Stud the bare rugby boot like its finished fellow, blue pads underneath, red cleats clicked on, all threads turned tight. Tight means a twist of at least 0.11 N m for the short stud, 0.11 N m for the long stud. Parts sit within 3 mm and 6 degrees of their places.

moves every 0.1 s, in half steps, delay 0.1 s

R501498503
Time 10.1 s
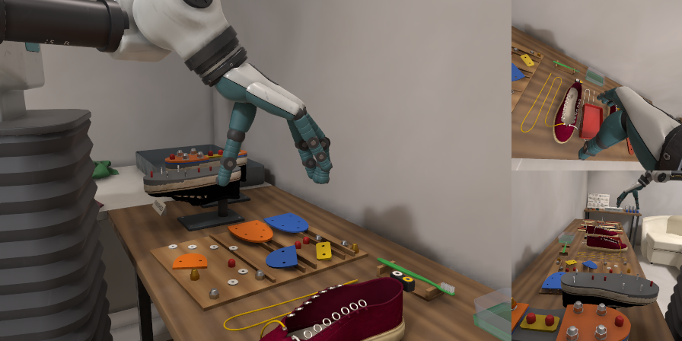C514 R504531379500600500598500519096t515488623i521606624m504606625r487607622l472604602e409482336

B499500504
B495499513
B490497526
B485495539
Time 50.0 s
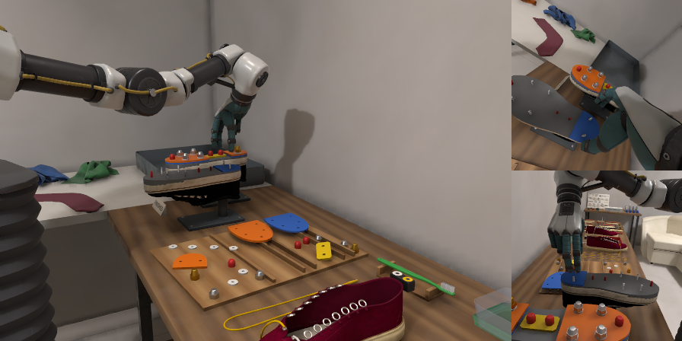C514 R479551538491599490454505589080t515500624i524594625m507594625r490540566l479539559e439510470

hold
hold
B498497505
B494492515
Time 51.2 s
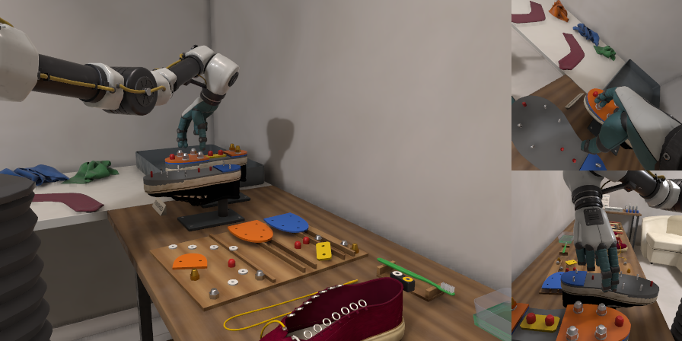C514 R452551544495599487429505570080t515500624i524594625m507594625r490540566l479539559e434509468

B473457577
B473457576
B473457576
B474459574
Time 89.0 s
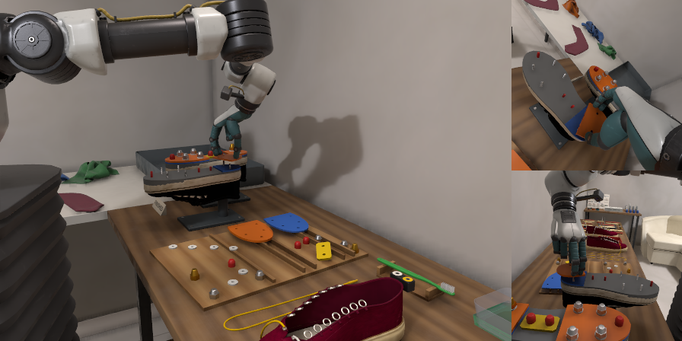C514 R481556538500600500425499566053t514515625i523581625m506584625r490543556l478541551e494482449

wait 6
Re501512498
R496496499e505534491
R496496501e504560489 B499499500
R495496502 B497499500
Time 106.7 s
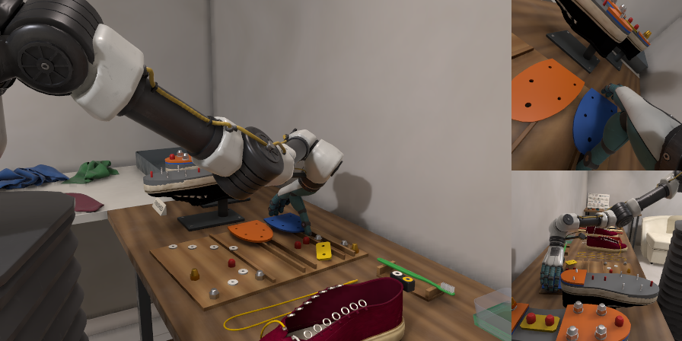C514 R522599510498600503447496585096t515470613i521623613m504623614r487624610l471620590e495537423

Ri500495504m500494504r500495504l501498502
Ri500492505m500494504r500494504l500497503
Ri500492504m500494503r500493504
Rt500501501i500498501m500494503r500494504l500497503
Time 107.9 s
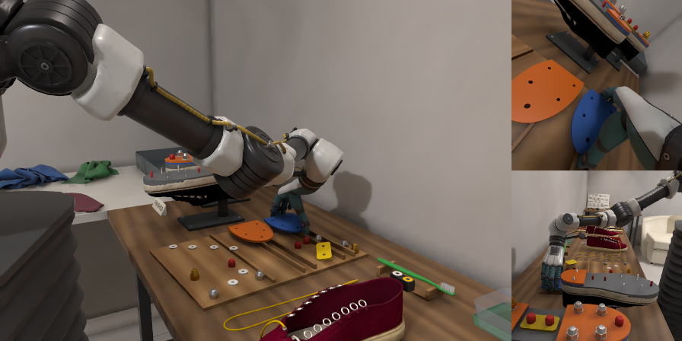C514 R522598510498600503447496585096t515478618i521614620m504614622r488613619l471605602e496537423

R497480497
R497466497500502500500
R492452497498506499500t498504501i500494502m500497500r501498500
R482432498496516499500
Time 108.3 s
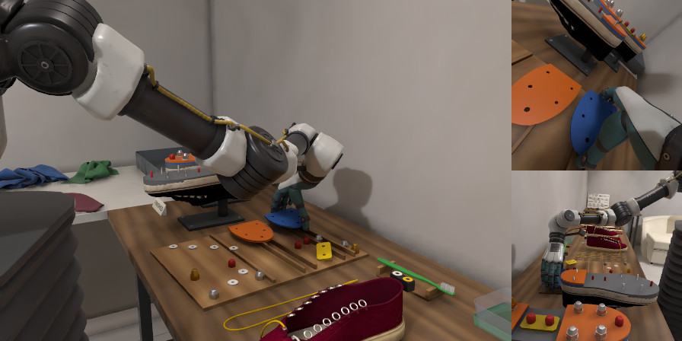C514 R522592510498600503449497586096t516478618i521614620m504613622r487613619l471605602e498537420

R468420495496528499500
R450410490494538500500t497503501r500499500
R436406488493544502500
R426408488497548503500
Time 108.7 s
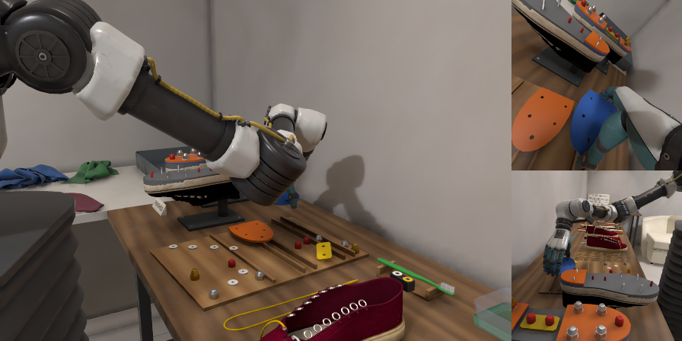C514 R514576509499600499471501596096t515478617i521614620m504613621r487613618l471605602e505535409

R419412488499552502500
R412422491502556501500
R404434499504558501500
R402448507503556503500t500503501m501497501r500499500
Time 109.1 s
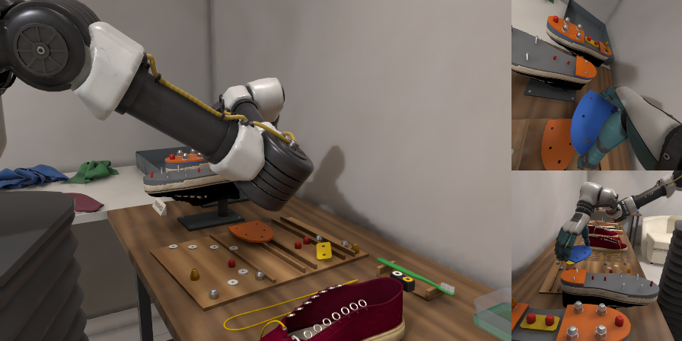C514 R499561507499600500503500600096t514478617i521614620m504613621r487613618l471605602e505536406

R400458513502554505500
R400470519500552506500
R401478521498548506500
R398482523496548505500
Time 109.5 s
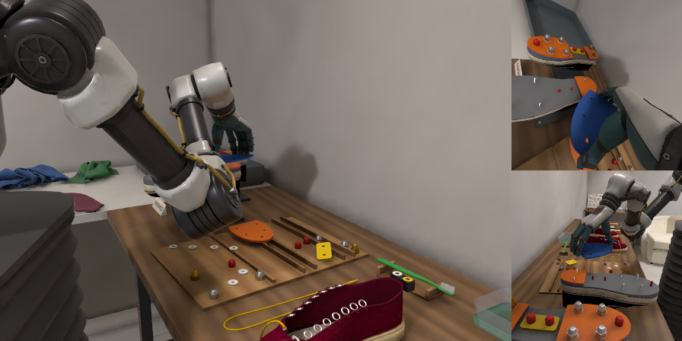C514 R478554511496600503544499590096t515478617i521614620m505613621r487614617l471605602e469556425

R394486523496550501500
R389490524494552498500
R385494524493554495500
R391500524493552495500
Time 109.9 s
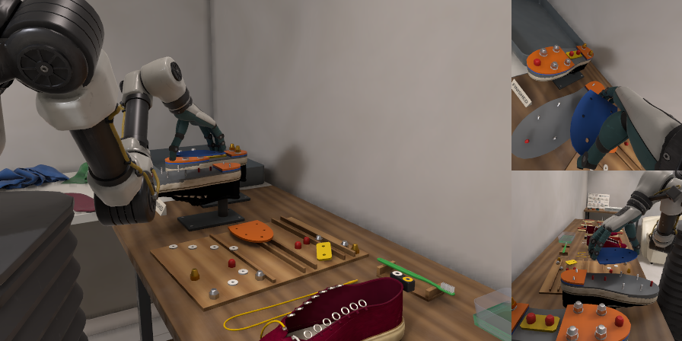C514 R459552515496600502570501571096t515478617i521614620m505613621r487613617l471605602e441556435

R412514521496544494500
R440526514498532495500
R468536507499520497500
R487534502501510498500
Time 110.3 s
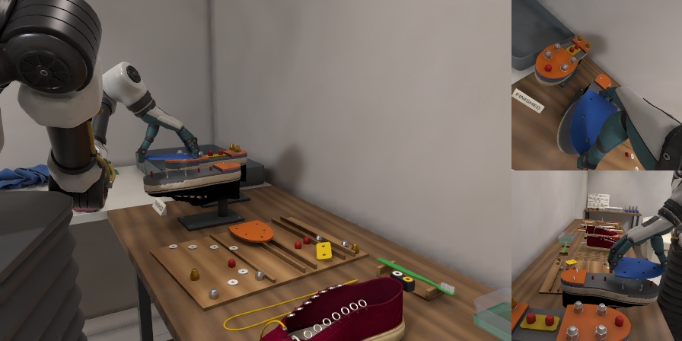C514 R443557519500600500588500547096t515478617i521614620m505613621r487613617l471605602e418549439

R497520497
R499504497
hold
hold
hold
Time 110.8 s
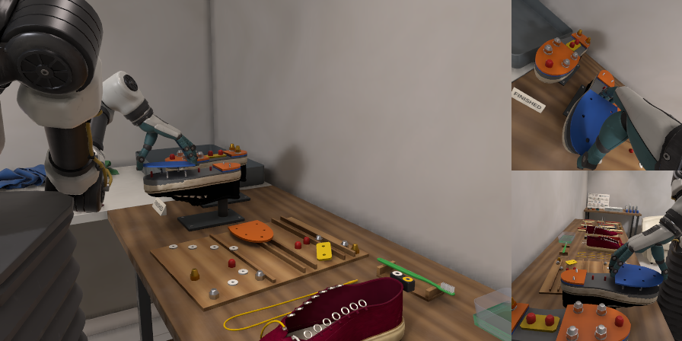C514 R443560519500600500589500546096t515478617i521614620m505613621r487613617l471605602e418550437

Rt500502500i499495502m499497501
hold
R498498499
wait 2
Rt497501500
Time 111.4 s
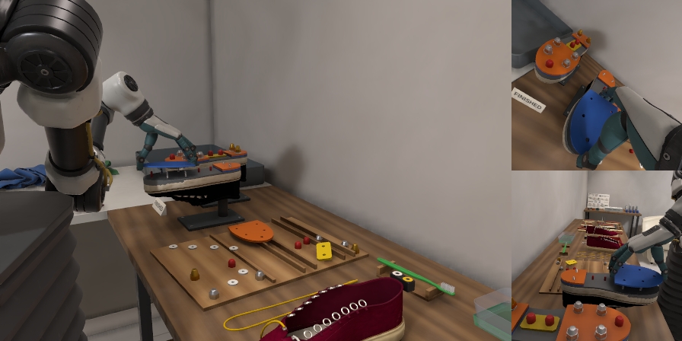C514 R443560519500600500589500546096t515479617i520614620m504614621r487614617l471605602e418550438

hold
hold
R499496497
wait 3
R499500496509498499500
R499504496517496500500
R499506496
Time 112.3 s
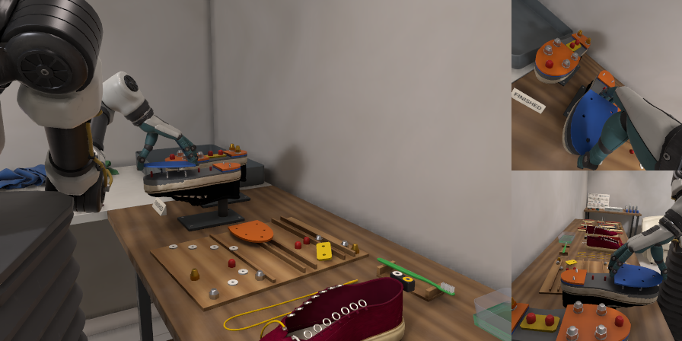C514 R443561519500600504588498547096t515479617i520614620m504614621r487614617l471605602e418552435

R499502497506500500500
R498500499
R496500501
R496500499
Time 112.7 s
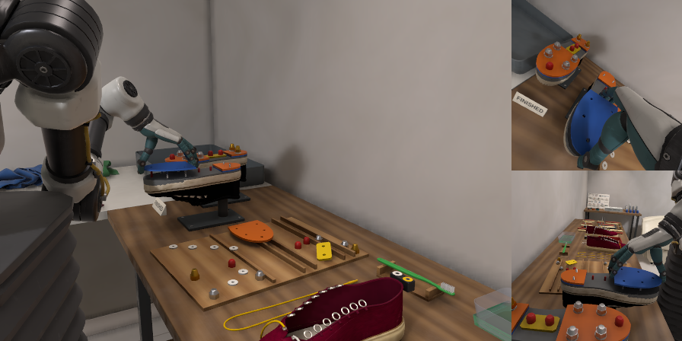C514 R443562519500600508588496547096t515479617i520614620m504614621r487614617l471605602e418553434

R497498497
R498498495
R498498495
R499498496
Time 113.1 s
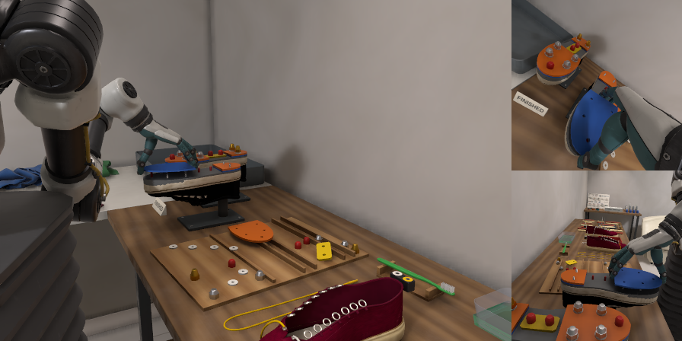C514 R443562519500600508588496547096t515479617i520614620m504614621r487614617l471605602e418554433

R501498496
R503498499
R500498500
R497498501
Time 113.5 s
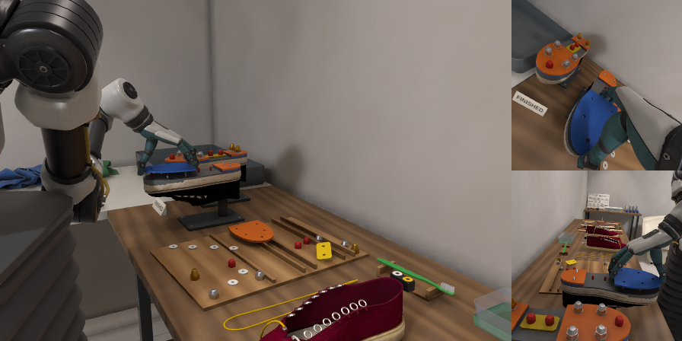C514 R444563519500600508588496547096t515479617i520614620m504614621r487614617l471605602e418554433

R496498501i500495502m501497501r500498501
hold
R497498497
hold
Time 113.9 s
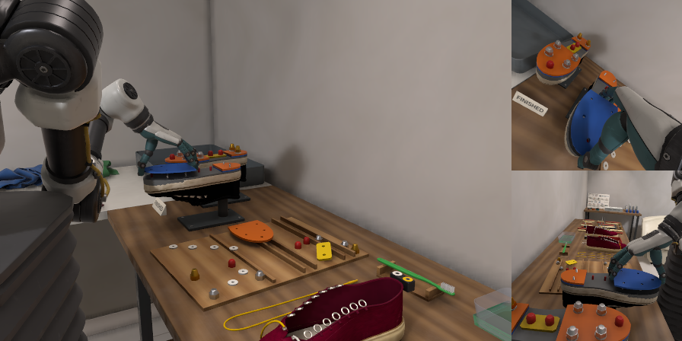C514 R443563520500600508588496547096t514479617i520614620m504614621r487614617l471605602e418554433

hold
R499496497
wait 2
R499500497
R499504497
R499504497
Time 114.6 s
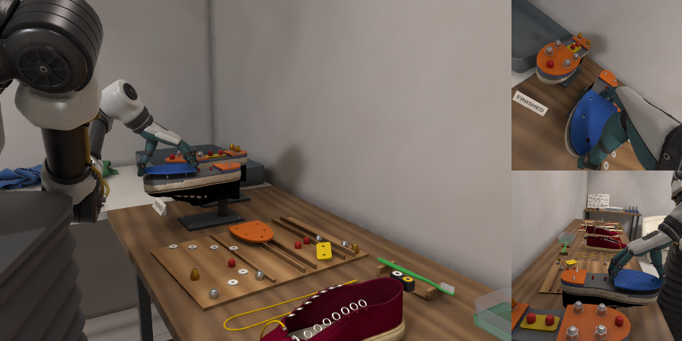C514 R443564519500600508588496547096t514479617i521614620m505614622r487614618l471605602e418554433

hold
Rt500501501r500497501
hold
hold
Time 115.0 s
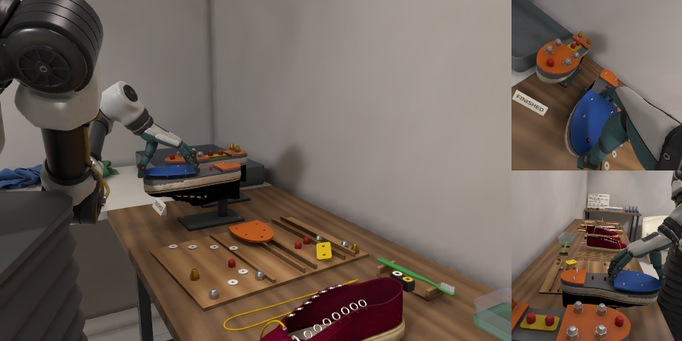C514 R443564519500600508588496547096t515478617i521614620m505614622r487613618l471605602e418554433

Rt498502500i500498501m500499500r500499500
Rt500501500i500501500m500501500r500501500
Rt500498498i500502498m500503498r500503498l500502498
Rt500495497i500504497m500504497r500504497l500504497
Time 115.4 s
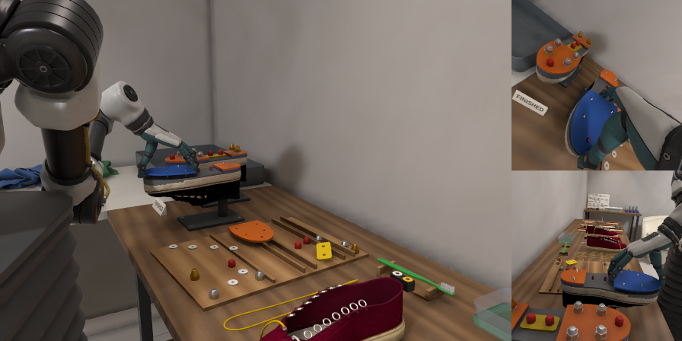C514 R443564519500600508588496547096t515478617i521616619m504615621r487615617l471605602e418554433

Rt501491494i500510492m500509492r500505496l500512491
Rt500493495i500509493m500508494r500508494l500511491
Rt500498498i500504496m500505496l500509492
Rl500504496
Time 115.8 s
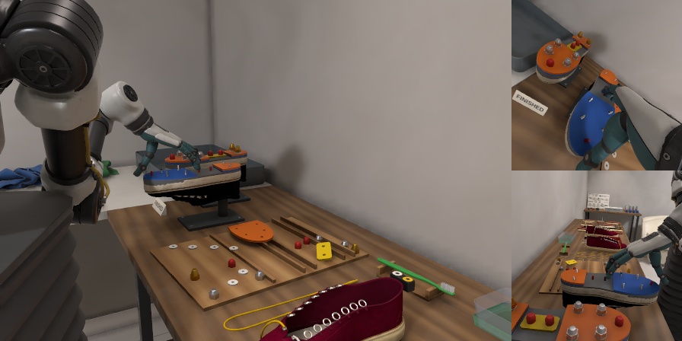C514 R443564519500600508588496547096t515469611i521624612m504623614r487621612l472616593e418554433

Ri500499501
hold
R499494497
R499492497
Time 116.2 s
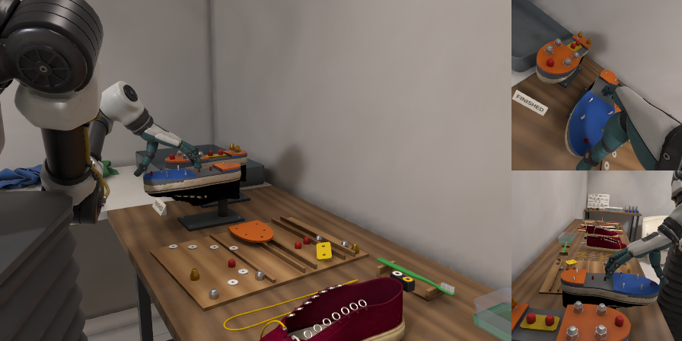C514 R443564519500600508588496547096t515470612i521623613m504624614r487624610l471619591e418554433

R498486499
R496480499
R497476497
R499474497
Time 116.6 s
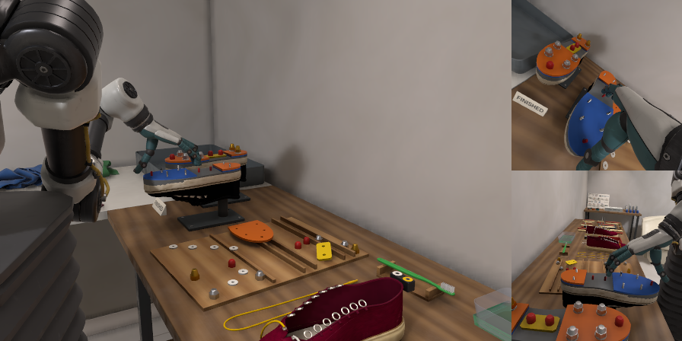C514 R443562519500600508588496547096t515471612i521623613m504624614r487624610l471619591e418553433

R499470497500498500500
R501462496501496498500
R511464487503488499500
R528474476504476499500
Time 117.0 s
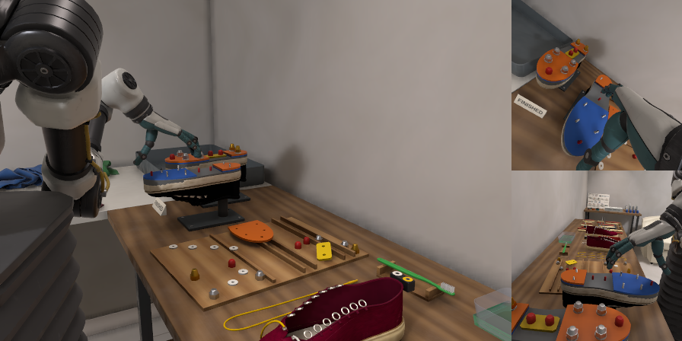C514 R444555519500600509586495550096t515471612i521623613m504624614r487624610l471619591e418552435

R550492461507468498500
R570506447510462495500
R582518438510458491500
R585524437506456489500
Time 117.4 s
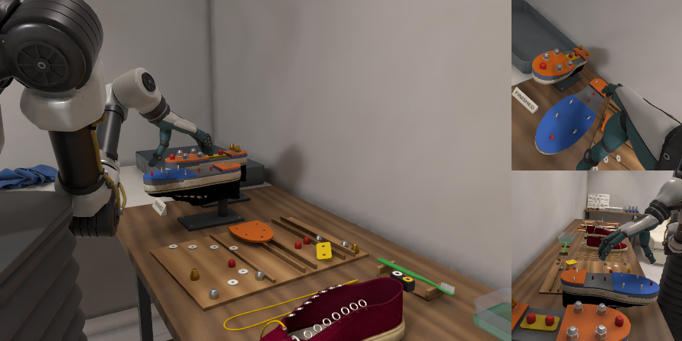C514 R458556509500599515570489570096t515471612i521623613m504624614r487624610l471619591e432563424

R579528446502456488500
R575532457498452487500
R569534468495448485500
R563540478488444487500
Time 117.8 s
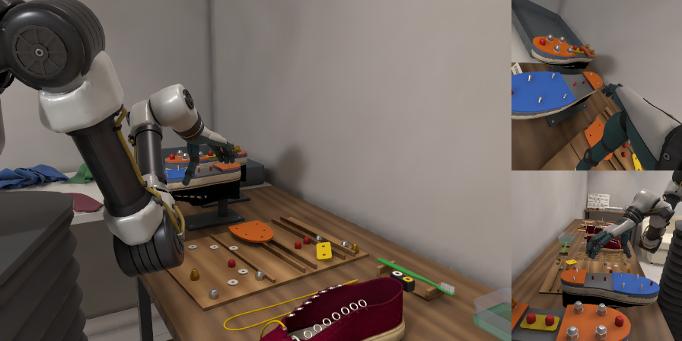C514 R472562501504599516546484587096t515471612i521623613m504624614r487624610l471619591e456567411

R560546486483440489500
R556550493481436493500
R554550498482432498500
R556552499485432501500
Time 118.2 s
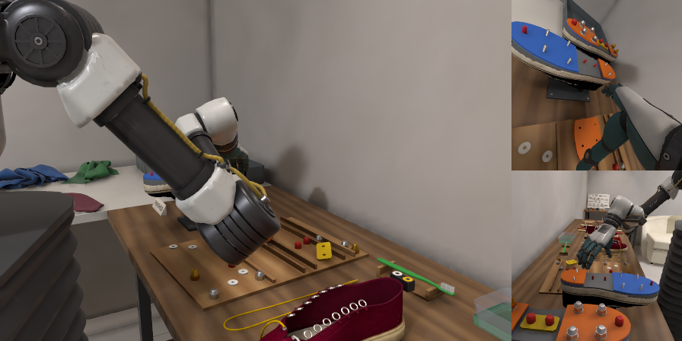C514 R484572498507600506503494600096t515471612i521623613m504624614r487624610l471619591e493553397

R561552497490432505500
R558556491497438509500
R553558489502446511500
R531554490504464508500
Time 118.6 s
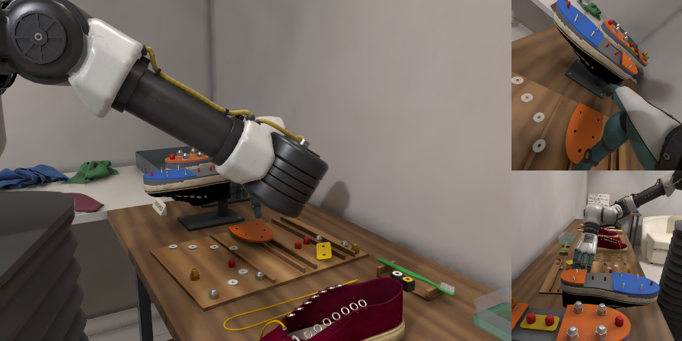C514 R497586496501600501454499589096t515471612i521623613m504624614r487624610l471619591e510534395

R512542496504482506500
R498524499501494503500
R498506499
hold
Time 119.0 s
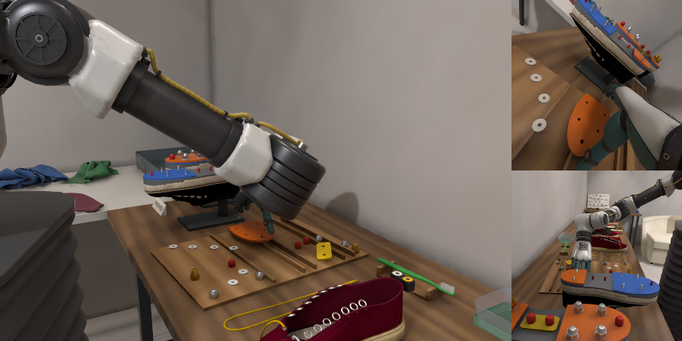C514 R499592496498600503447496585096t515471612i521623613m504624614r487624610l471619591e508536396

hold
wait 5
R499508497
R501518498
R500522500
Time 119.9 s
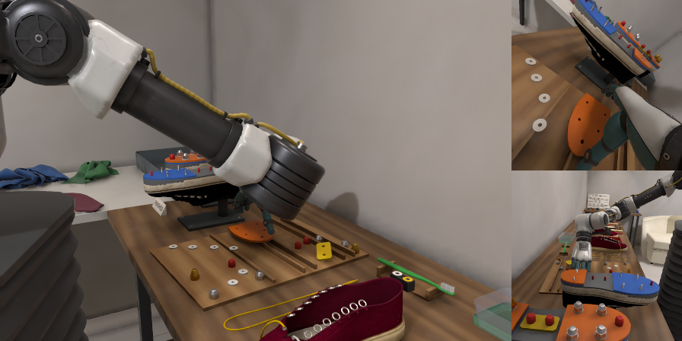C514 R499593496498600503447497585096t515471612i521623613m504624614r487624610l471619591e507538396

R500520500
R498516499
R498512499
R498506499
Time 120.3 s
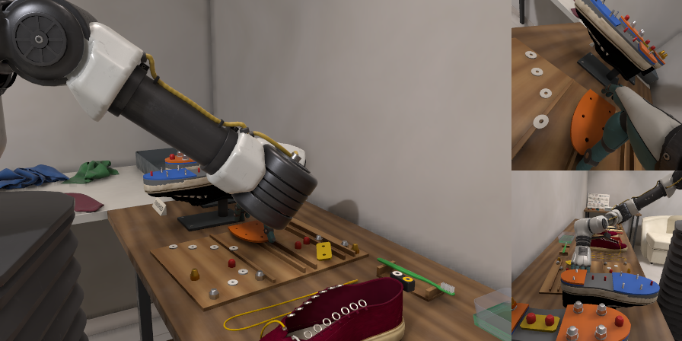C514 R499598496498600503447497585096t515471612i521623613m504624614r487624610l471619591e505541396

hold
hold
hold
Rt500502502i500494505m500495504r501496503l500495505
hold
